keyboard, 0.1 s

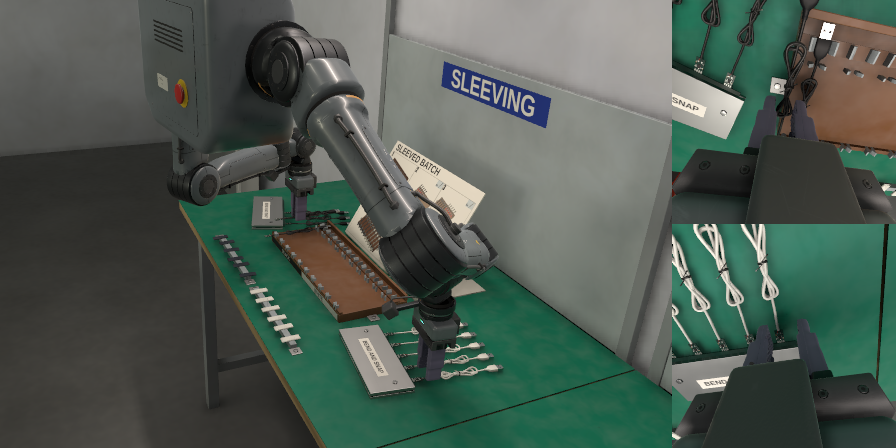R 211 770 1049, 0 100 0, 28 0 -96, 30. L -75 741 1697, 0 100 1, 41 1 -91, 20. Base. Camera 809, 2 41 91, 100 -4 0

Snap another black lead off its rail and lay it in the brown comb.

L> a1 f1 s20 x20
